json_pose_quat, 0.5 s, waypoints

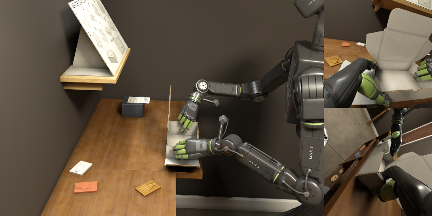R 519 -95 832, 43 15 -89, -22 97 5, 6, tips 15 33 125, 23 55 124, 6 54 125, -10 43 57, -22 41 54. L 442 103 861, 39 -66 -64, -90 -41 -12, 96, tips 15 12 123, 21 -96 126, 4 -106 125, -12 -107 122, -28 -105 102. Base. Camera 205 1295 1593, 26 -87 -42, -95 -30 3
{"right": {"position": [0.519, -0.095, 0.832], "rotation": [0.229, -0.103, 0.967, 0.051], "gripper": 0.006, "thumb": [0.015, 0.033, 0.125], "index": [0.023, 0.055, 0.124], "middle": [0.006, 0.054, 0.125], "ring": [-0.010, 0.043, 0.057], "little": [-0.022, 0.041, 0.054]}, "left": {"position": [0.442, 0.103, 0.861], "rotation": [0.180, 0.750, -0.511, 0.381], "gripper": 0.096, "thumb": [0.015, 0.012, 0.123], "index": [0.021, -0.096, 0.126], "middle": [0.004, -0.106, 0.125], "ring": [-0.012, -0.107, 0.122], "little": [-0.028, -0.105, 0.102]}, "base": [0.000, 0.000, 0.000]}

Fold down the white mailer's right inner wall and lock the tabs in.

{"right": {"position": [0.519, -0.094, 0.827], "rotation": [0.222, -0.102, 0.968, 0.054], "gripper": 0.000, "thumb": [0.019, 0.066, 0.110], "index": [0.021, 0.046, 0.120], "middle": [0.005, 0.041, 0.118], "little": [-0.022, 0.041, 0.051]}, "left": {"position": [0.444, 0.102, 0.858], "rotation": [0.185, 0.751, -0.510, 0.376], "index": [0.016, -0.095, 0.126], "middle": [0.007, -0.106, 0.126], "ring": [-0.012, -0.108, 0.121], "little": [-0.029, -0.106, 0.102]}}
